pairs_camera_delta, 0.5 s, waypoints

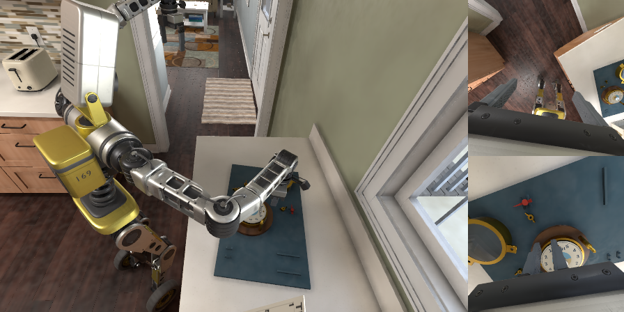R 152 166 917, -7 72 69, -19 67 -72, 21. L -259 -476 1026, -6 72 69, 74 49 -45, 110. Base. Camera 846, 6 -72 -69

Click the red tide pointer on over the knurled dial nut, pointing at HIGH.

R: position x=+71 y=+8 z=+22 rotation rx=+4.4 ry=-44.7 rz=-43.6 | L: position x=+0 y=+0 z=+0
